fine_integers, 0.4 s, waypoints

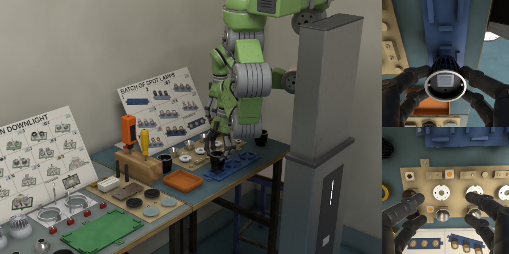R 391 -83 151, 0 0 -100, 0 100 0, 58, tips 18 -37 147, 18 37 147, -18 37 147, -18 -37 147. L 249 97 88, 2 20 -98, -100 4 -1, 39, tips 19 28 146, 18 -28 146, -18 -29 146, -18 29 146. Base. Camera -906 1560 995, 61 -69 -39, -75 -66 0
39130,-8341,15119,5,-31401,0,5774,1842,-3682,14666,1842,3692,14699,-1842,3692,14699,-1842,-3692,14699,24937,9735,8786,-20632,21544,2000,3948,1887,2786,14607,1842,-2761,14602,-1842,-2891,14612,-1842,2926,14623,0,0,0

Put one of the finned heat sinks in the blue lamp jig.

39120,-8356,15121,-8,-31410,11,5863,1842,-3713,14701,1842,3728,14703,-1842,3728,14703,-1842,-3729,14703,24790,9647,8735,-20725,21576,2013,2465,1849,1657,14321,1842,-1039,14141,-1842,-968,14067,-1842,947,14066,-6,8,0
